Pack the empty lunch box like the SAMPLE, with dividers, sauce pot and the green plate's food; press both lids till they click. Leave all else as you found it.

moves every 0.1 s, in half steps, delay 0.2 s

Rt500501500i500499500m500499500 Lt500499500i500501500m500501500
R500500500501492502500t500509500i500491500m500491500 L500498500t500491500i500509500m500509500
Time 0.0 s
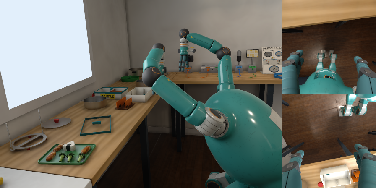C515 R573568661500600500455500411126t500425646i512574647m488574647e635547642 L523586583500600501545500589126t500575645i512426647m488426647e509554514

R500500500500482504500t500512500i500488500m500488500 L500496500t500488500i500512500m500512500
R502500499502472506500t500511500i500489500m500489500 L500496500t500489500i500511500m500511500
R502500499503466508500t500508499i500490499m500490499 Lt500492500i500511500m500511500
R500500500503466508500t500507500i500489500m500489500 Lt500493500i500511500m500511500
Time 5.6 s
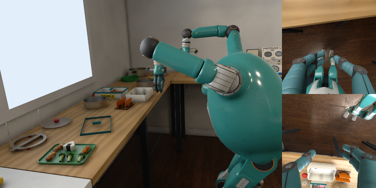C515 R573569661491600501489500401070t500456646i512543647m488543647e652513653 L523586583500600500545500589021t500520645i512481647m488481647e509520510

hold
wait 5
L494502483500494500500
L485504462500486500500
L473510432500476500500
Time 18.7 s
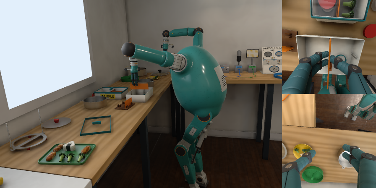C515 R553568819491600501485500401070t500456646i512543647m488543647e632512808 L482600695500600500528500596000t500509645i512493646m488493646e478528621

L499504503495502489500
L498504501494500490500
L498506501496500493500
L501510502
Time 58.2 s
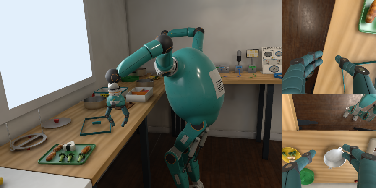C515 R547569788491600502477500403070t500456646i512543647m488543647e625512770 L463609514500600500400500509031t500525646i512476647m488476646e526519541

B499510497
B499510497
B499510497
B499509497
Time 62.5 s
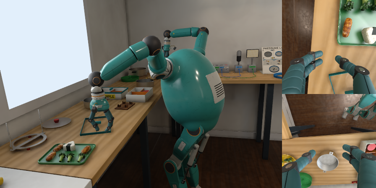C515 R552569767492600503468500405070t500456646i512543647m488543647e628512742 L444609502500600500402500518031t500525646i512476647m488476646e509519522

B482531474
B484527477
B487521481
B491514487
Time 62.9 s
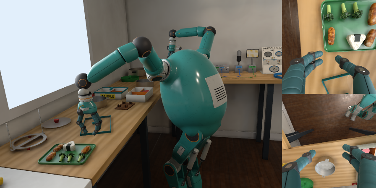C515 R562568750492600504460500408070t500456646i512543647m488543647e635512720 L432609496500600500404500526031t500525646i512476647m488476646e498519511

B496507494
hold
hold
hold
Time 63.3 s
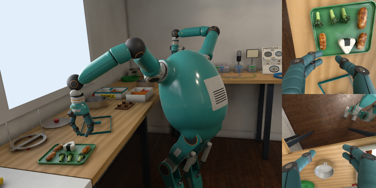C515 R566568742492600504456500410070t500456646i512543647m488543647e638512709 L425609494500600500405500530031t500525646i512476647m488476646e492519506

hold
hold
hold
hold
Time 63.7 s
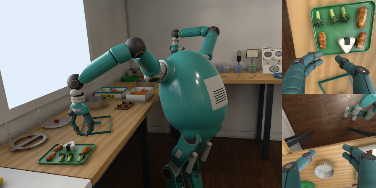C515 R566568743492600504457500410070t500456646i512543647m488543647e638512709 L425609495500600500405500530031t500525646i512476647m488476646e492519507

L495500489500498500500t500502500i500499500m500499500e489496505
L489502469500494500500e478496510
L480506444500486500500
L472508423500478500500
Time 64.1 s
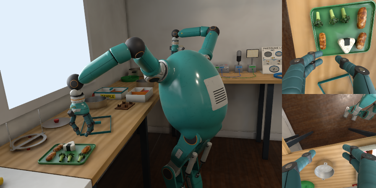C515 R566569743492600504457500410070t500456646i512543647m488543647e638512709 L425609493500600500405500530032t500525646i512476647m488476646e491519507

L466506415500476500500
L468506416500476500500
L476504437498484501500
L486502459498492501500
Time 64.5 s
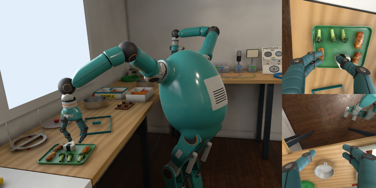C515 R566568743492600504457500410070t500456646i512543647m488543647e638512709 L419610478500600500401500516034t500526646i512475647m488475647e482524508

L494500480498496501500
hold
hold
hold
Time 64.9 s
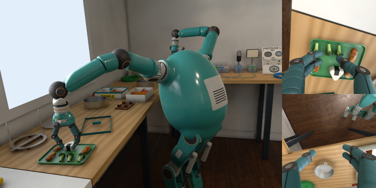C515 R565568743492600504457500410070t500456646i512543647m488543647e638512709 L415611469500600501400500508034t500526646i512475647m488475647e475530508

L500516500500492500500
L502534499500484500500
L500546500
L501548502500496500500
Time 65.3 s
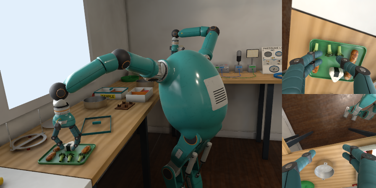C515 R566568743492600504457500410070t500456646i512543647m488543647e638512709 L416613468500600500400500503034t500526646i512475647m488475647e474531508

L500540500
L500526500
L500512500
hold
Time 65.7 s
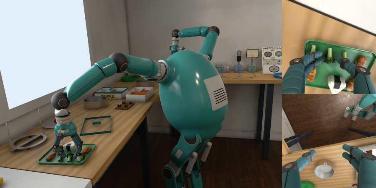C515 R566568743492600504457500410070t500456646i512543647m488543647e638512709 L416623469500600500400500500034t500526646i512475647m488475647e472534509

hold
Lt500496500i500505500m500504500
Lt500495500i500506500m500505500
Lt500495500
Lt500499500i500506500m500501500
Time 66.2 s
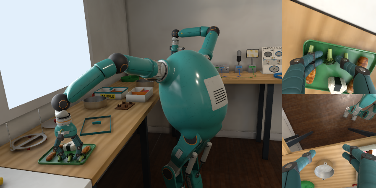C515 R565568743492600504457500410070t500456646i512543647m488543647e638512709 L416623468500600500400500500031t500525646i512477647m488477647e471535509

Li500506500
Li500506500
Li500506500
Lt500497499i500502499m500502499
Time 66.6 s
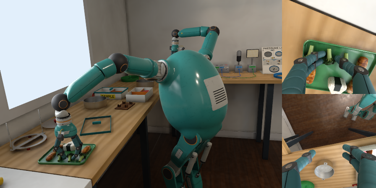C515 R566568743492600504457500410070t500456646i512543647m488543647e638512709 L416623468500600500400500500026t500524646i512484647m488478647e471535509

Lt500495498i500502498m500503499
hold
Lt500495499i500502499m500503500
hold
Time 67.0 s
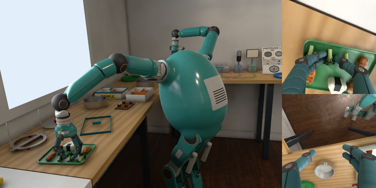C515 R566568743492600504457500410070t500456646i512543647m488543647e638512709 L416623468500600500400500500024t500523645i512486646m488478646e471535509

Lm500504499
Li500503499
hold
L500498500
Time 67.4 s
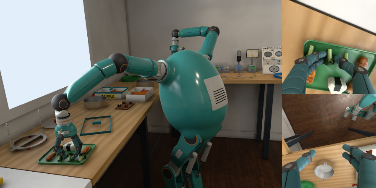C515 R566568743492600504457500410070t500456646i512543647m488543647e638512709 L416623468500600500400500500023t500522645i512486646m488479647e471535509

L500482500t500495498e511494495
L499464506
L489448531498506501500
L476442563497512499500t500495499m500504499
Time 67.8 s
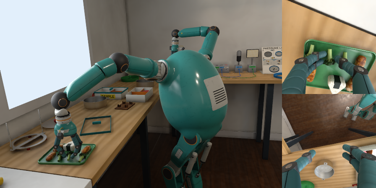C515 R565568743492600504457500410070t500456646i512543647m488543647e638512709 L416621469500600500400500500022t500522645i512486646m488479646e472534508

L467452590497516499500
L462468608498520501500i500503499m500505499e508472509
L460484616498522501500
L463494616498520501500
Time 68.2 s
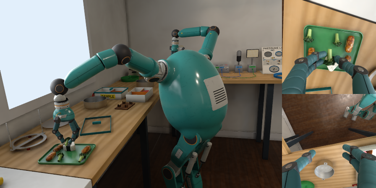C515 R566568743492600504457500410070t500456646i512543647m488543647e637512709 L410610484500600498400500509022t500522645i512486646m488479646e475525510

L467500619497522499500t500494498
L470502619497522499500
L474502622499524498500e474508512
L476502622499524498500e470514512
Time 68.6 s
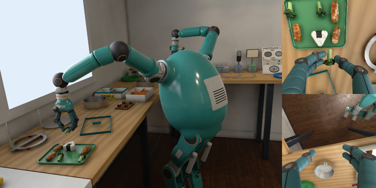C515 R566568743492600504457500410070t500456646i512543647m488543647e638512709 L403608510499600495403500526022t500522646i512486646m488479646e474522513

L479502623497524499500e466516517
L485502621497526499500
L489500624497526499500
L494500623497526499500
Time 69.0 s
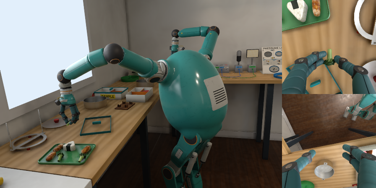C515 R565569743492600504457500410070t500456646i512543647m488543647e638512709 L398609536498600493410502543022t500522645i512486646m488479647e467524517

L498500623497526499500
L502498622496528498500
L507498622496528498500
L513498624496528498500
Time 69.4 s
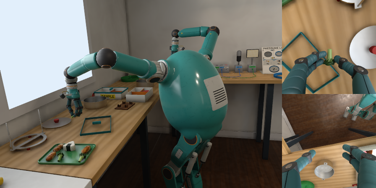C515 R566568743492600504457500410070t500456646i512543647m488543647e638512709 L397608564497600491420503560022t500522645i512486646m488479647e457530523

L519496621496526498500
L522494619496526498500
L529492619496528498500e456530571
L532492617496528498500e458524582
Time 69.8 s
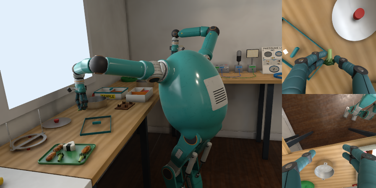C515 R565568743492600504457500410070t500456646i512543647m488543647e638512709 L401607591497599488435507575022t500522645i512486646m488479647e445538534

L539490615496528498500e464520585
L545492614495528496500
L548490612496526498500
L553492611495526496500
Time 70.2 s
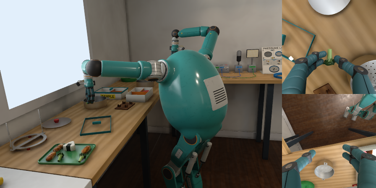C515 R565568743492600504457500410070t500456646i512543647m488543647e637512709 L409605616496599485453511587022t500522645i512486646m488479647e436544551

L559490610495526496500
L564492606495528496500
L565494601496526498500
L570496602496526498500e513488606
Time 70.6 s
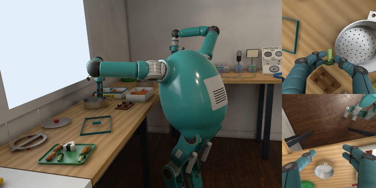C515 R565568743492600504457500410070t500456646i512543647m488543647e637512709 L421603640495598482472515595022t500522645i512486646m488479647e432549573

L573498598495524496500e522480605
L576498596497524495500e531476604
L581498593497524495500e538482599
L583502589495524496500
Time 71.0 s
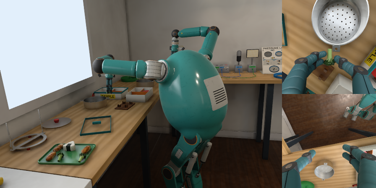C515 R566568743492600504456500410070t500456646i512543647m488543647e637512709 L437602662494598480491520598022t500522645i512486646m488479647e434548597

L587504587497522495500
L588504586498522497500
L591506582498520497500e570490590
L590508580497520495500e580488587
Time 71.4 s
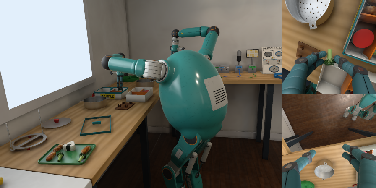C515 R565568743492600504457500410070t500456646i512543647m488543647e638512709 L456603682494597477509523597022t500522645i512486646m488479647e444546619

L589506579498518497500
L584510572498516497500
L562506553499512498500
L542504532499508498500
